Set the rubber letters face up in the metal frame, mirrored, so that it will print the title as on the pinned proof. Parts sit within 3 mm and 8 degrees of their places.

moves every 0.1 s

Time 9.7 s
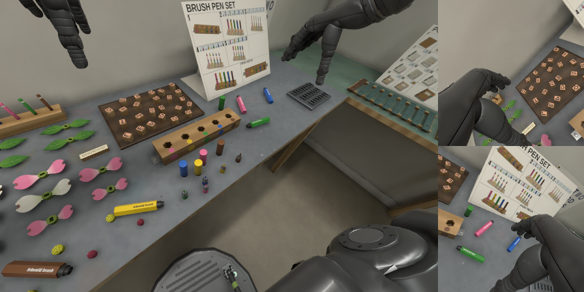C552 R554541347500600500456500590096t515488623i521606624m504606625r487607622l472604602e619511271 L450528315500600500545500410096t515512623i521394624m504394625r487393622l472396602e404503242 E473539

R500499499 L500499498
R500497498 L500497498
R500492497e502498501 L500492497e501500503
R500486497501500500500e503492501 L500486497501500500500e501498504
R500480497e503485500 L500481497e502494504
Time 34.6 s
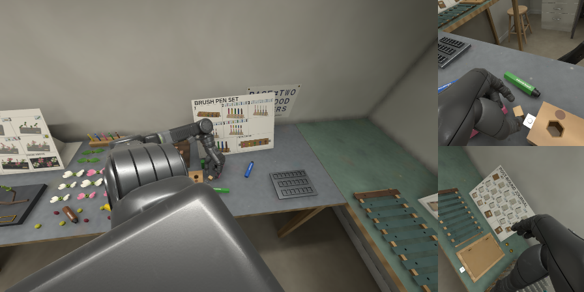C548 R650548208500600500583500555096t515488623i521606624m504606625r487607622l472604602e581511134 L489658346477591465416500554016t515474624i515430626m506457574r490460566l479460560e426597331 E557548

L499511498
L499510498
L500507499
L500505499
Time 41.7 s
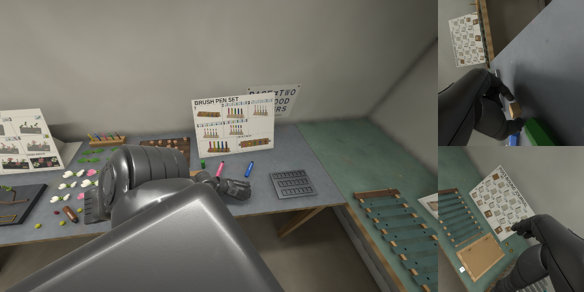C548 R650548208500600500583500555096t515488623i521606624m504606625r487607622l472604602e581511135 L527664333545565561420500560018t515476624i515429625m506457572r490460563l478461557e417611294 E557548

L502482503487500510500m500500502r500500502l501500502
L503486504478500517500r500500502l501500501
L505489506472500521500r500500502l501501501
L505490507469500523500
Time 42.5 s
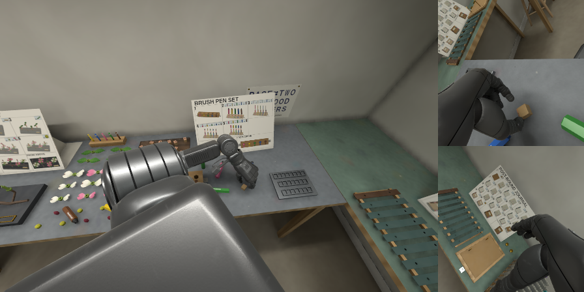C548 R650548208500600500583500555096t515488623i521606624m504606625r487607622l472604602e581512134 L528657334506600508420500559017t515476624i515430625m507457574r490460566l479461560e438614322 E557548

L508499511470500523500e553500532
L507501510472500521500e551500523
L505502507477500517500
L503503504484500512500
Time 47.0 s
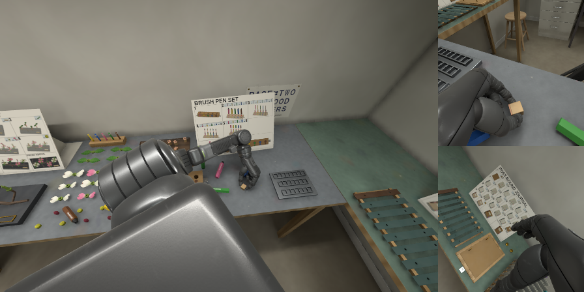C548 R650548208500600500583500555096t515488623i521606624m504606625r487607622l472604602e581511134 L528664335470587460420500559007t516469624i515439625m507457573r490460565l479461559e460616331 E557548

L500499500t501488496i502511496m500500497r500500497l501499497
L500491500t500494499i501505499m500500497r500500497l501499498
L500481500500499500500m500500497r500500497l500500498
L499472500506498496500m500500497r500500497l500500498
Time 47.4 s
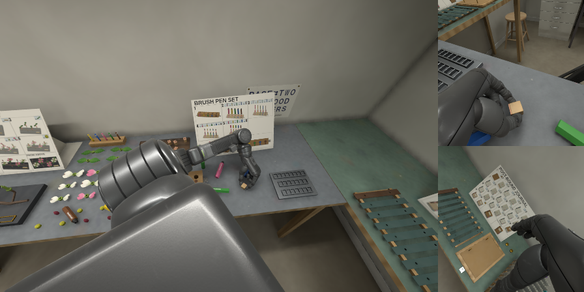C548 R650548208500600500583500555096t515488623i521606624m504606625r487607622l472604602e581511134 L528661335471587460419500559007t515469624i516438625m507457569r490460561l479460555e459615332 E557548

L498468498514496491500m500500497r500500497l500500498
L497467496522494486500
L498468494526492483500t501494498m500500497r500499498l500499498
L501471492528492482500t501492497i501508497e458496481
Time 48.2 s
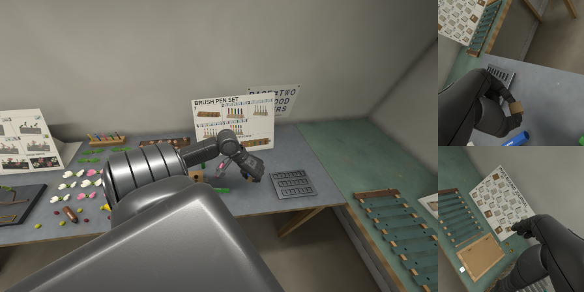C548 R650548208500600500583500555096t515488623i521606624m504606625r487607622l472604602e581511134 L531643332508598517410499544007t516469624i516439625m507455564r490458557l478459551e434614318 E557548

L508525489531492486500t502487496i502512496r499499499e482520432
L504529492531492487500t501485496i502514496e485517423
L501528494530493489500t501485495i502515495e490512420
L500524496525494492500
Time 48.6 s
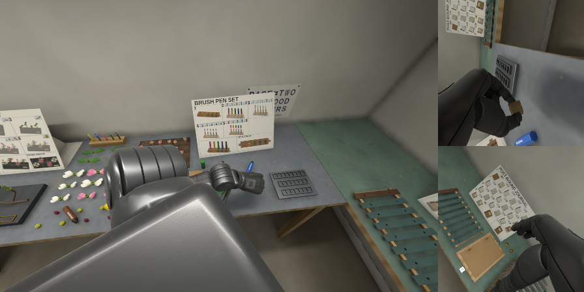C548 R650548208500600500583500555096t515488623i521606624m504606625r487607622l472604602e581511135 L534652330521577560405500532006t516468624i515438625m507455563r490458556l478458551e428621291 E557548

L500519497518496495500
L501512499510498497500t501487496i502514495
Lt501489497i502512496
Lt500495499i501507498m500499499r500499499
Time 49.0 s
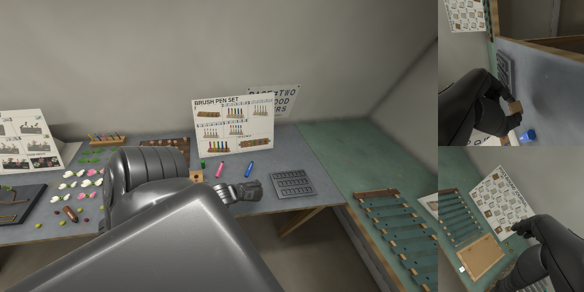C548 R650548208500600500583500555096t515488623i521606624m504606625r487607622l472604602e581511135 L534656330522564573404500529006t516468624i515438625m507455563r490458556l478458551e429622277 E557548

L500501501500500500500i501506499m500499500r500499500
hold
Li501506498m500500501
L500501501t501492498i501508498
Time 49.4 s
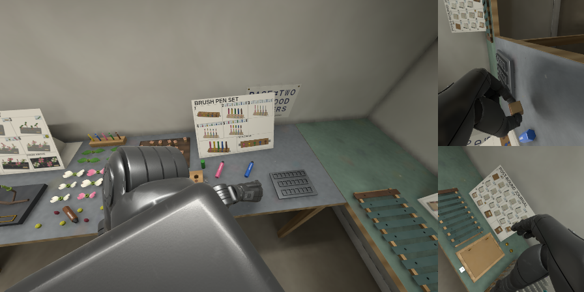C548 R650548208500600500583500555096t515488623i521606624m504606625r487607622l472604602e581512135 L534657330522564573404500529008t516469624i516438625m507455563r490457556l478458551e429622277 E557548

L500502501
L500504502
L501505502
L501506502
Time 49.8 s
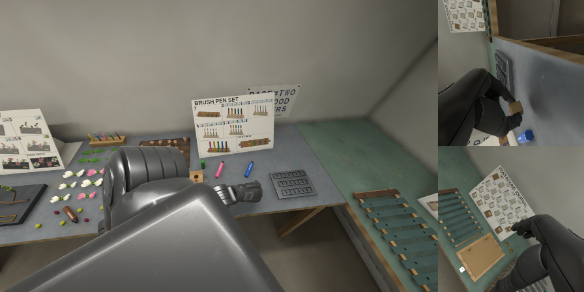C548 R650548208500600500583500555096t515488623i521606624m504606625r487607622l472604602e581512135 L534658330522564573404500529008t516469624i515438626m507455563r490457556l478458551e429622277 E557548

L501506501
L500507501
L500507501
L500507501
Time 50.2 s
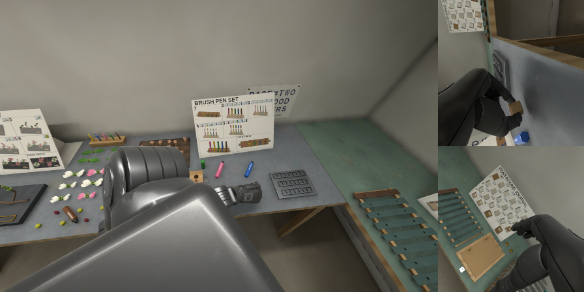C548 R650548208500600500583500555096t515488623i521606624m504606625r487607622l472604602e581512135 L534660330522564573404500529008t516469624i515438626m507455563r490457556l478458551e429622276 E557548

L500506501
L500506501
L500507501
L501507501
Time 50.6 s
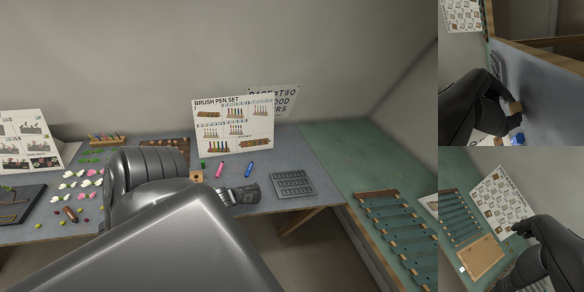C548 R650548208500600500583500555096t515488623i521606624m504606625r487607622l472604602e581512135 L534663330522564573404500529008t516469624i515438626m507455563r490457556l478458551e429622276 E557548

L501506501
hold
hold
hold
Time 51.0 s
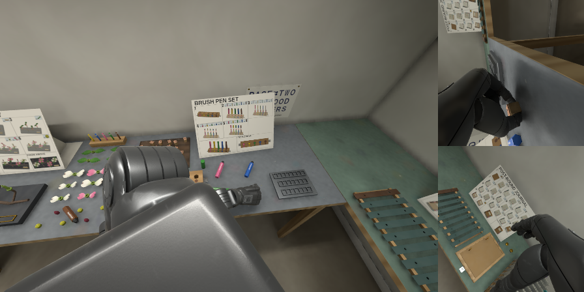C548 R650548208500600500583500555096t515488623i521606624m504606625r487607622l472604602e581512135 L535664330522564573404500529007t515469624i515438626m507455563r490457556l478458551e430622276 E557548

Lt501496499i501505499
Lt500499500i500501500
Lt500501500i500499500
Lt500502500i500499500
Lt500502500i500498500
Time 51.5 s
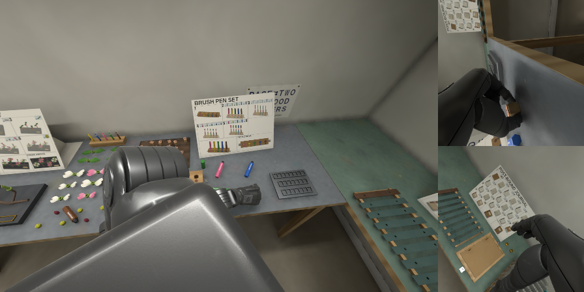C548 R650548208500600500583500555096t515488623i521606624m504606625r487607622l472604602e581511135 L534665330522564573404500529010t515470624i515437626m507455563r490457556l478458551e430622276 E557548

Lt500503500i500497500
Lt500505500i500494500m500501503r500501502l500501502
Lt500504500m500500504r500502504l501502503
Lm499501507r500502507l501502505
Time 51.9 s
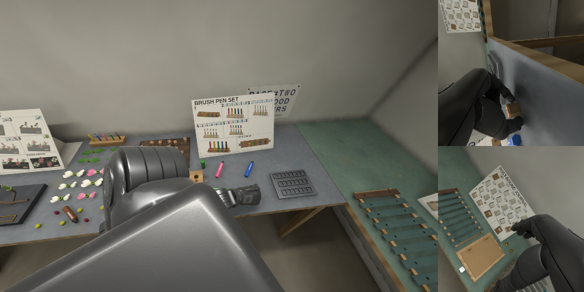C548 R650548208500600500583500555096t515488623i521606624m504606625r487607622l472604602e581512135 L534665330522564573404500529017t515475624i515431626m507455566r490458558l478459553e430622276 E557548

Lm499501507l500501503
Lm500502504l500500502
Lm500500503r500500502l500500502
Lm500500502r500500502
hold
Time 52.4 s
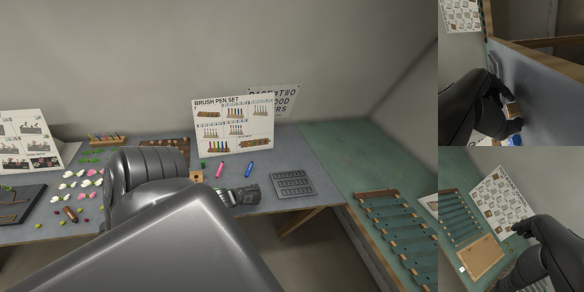C548 R650548208500600500583500555096t515488623i521606624m504606625r487607622l472604602e581512135 L534665330522564573404500529017t515476624i515430626m506457573r490459564l478461557e430622276 E557548

Lr500500501l501500502
hold
hold
L500500502
hold
hold
L501500502
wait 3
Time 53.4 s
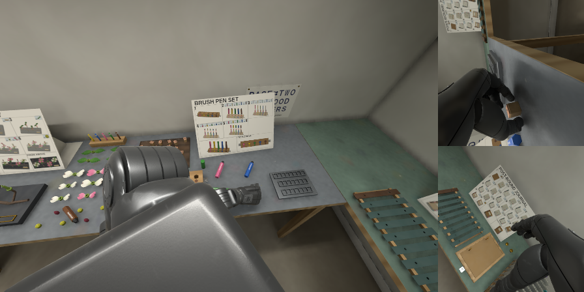C548 R650548208500600500583500555096t515488623i521606624m504606625r487607622l472604602e581512135 L535665330522564573404500529017t515476624i515430626m506457574r490459566l479461559e430622276 E557548

Le496498510
Le492496524
Le490493535
Le491492540
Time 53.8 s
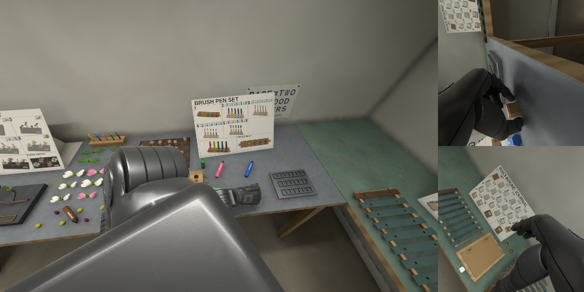C548 R650548208500600500583500555096t515488623i521606624m504606625r487607622l472604602e581511135 L535665330522564573404500529017t515476624i515430626m506457574r490459566l479461559e427621283 E557548

Le493490542
Le495489543
L500500501e498487544
Le501486547
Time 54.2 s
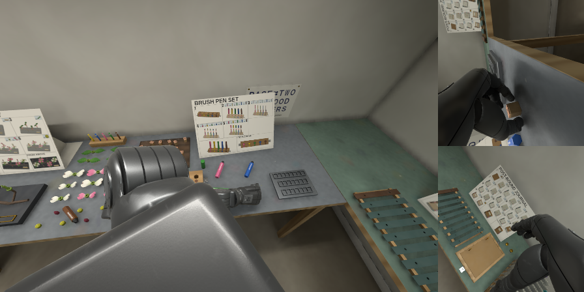C548 R650548208500600500583500555096t515488623i521606624m504606625r487607622l472604602e581512135 L535664330522564573404500529017t515476624i515430626m506457574r490459566l479461559e425617299 E557548

Le504484548
Le508483547
Le512482546
Le515482545
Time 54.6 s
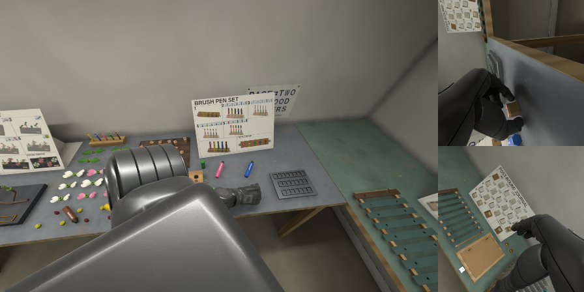C548 R650548208500600500583500555096t515488623i521606624m504606625r487607622l472604602e581512135 L535665330522564573404500529017t515476624i515430626m506457574r490459566l479461559e428611317 E557548

Le517482542
Le513487528
hold
hold
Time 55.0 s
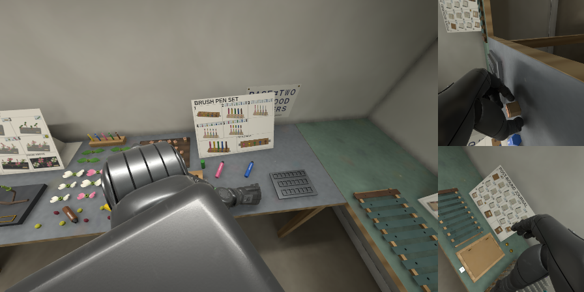C548 R650548208500600500583500555096t515488623i521606624m504606625r487607622l472604602e581511134 L535664330522564573404500529017t515476624i515430626m506457574r490459566l479461559e432606329 E557548

hold
L500489500t500497500i500504499
L500479501499498501500t500496500i500506499
L502478502494489502500t500499500i500503500
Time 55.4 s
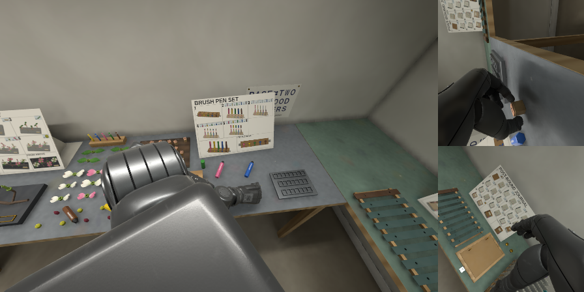C548 R650548208500600500583500555096t515488623i521606624m504606625r487607622l472604602e581511135 L535662330522564573404500529015t515474624i515432625m506457574r490459566l479461559e432604330 E557548

L503486502489479502500t500497499i500503499
L504492502484471501500t501491498i501509498m500500498r500500498l500500498
L504493502483468501500t500499500i500502500m500500501r500501500l500501500
L504493503482467499500t500496499i500504499m500500499r500500499l500500499e524528479
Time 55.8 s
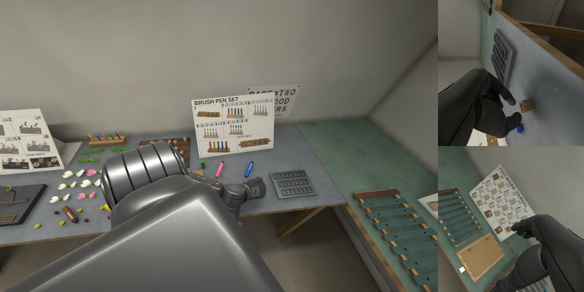C548 R650548208500600500583500555096t515488623i521606624m504606625r487607622l472604602e581511134 L535657330501576565400501500005t516468623i516439624m506457573r490459565l479461558e438613325 E557548

L503493503482467497500t499505501i499495501m500499501r500500501l500500501e524525479
L502494504483467495500r500500501
L501494504484468493500m500500501
L501494504485467491500
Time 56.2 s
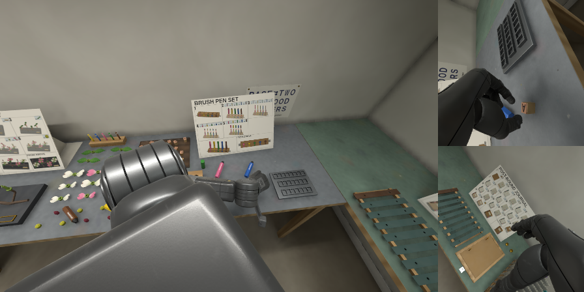C548 R650548208500600500583500555096t515488623i521606624m504606625r487607622l472604602e581512134 L535655330480590538412500453011t515472624i515435625m506456574r490460566l478461559e446622316 E557548

L500494504486467490500
L500495504487467488500
L499496505488468487500
L498499505490469486500e508510474
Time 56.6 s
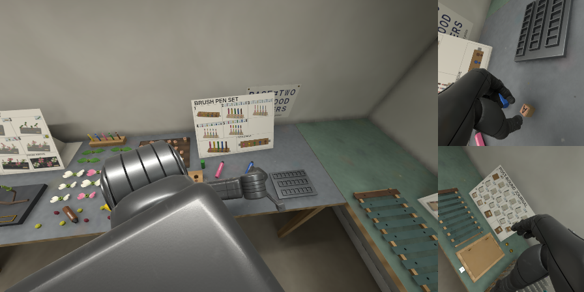C548 R650548208500600500583500555096t515488623i521606624m504606625r487607622l472604602e581512135 L535654330484598511441500419012t515472624i515435625m506457574r490460566l478461559e452628305 E557548

L498501505492471486500e506508475
L498502504495476489500e504506478
L499502502497483492500e503505482
L499501501499491496500
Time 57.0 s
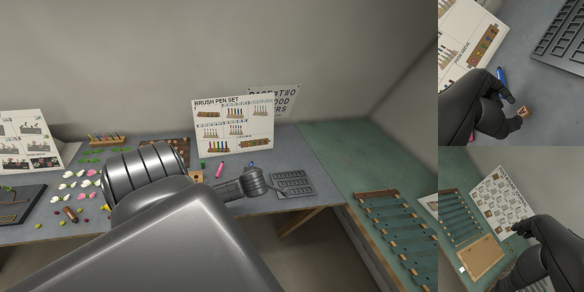C548 R650548208500600500583500555096t515488623i521606624m504606625r487607622l472604602e581512135 L535655331498600500470500405012t515472624i515435625m506457574r490460566l478461559e454631297 E557548

hold
hold
hold
L500506501500500500500
